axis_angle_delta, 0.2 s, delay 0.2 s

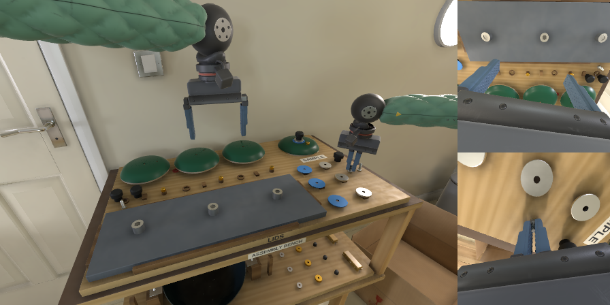R 665 -384 45, 1 0 -100, 77 64 0, 7. L 638 88 263, -1 0 -100, 22 98 0, 110. Base. Camera 182 187 455, 85 -23 -47, -28 -96 -4

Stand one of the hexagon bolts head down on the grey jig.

right position: 0.0 0.0 1.0; gripper: 0.0
left position: 0.3 0.9 -0.5; gripper: 7.0
base: 0.0 0.0 0.0
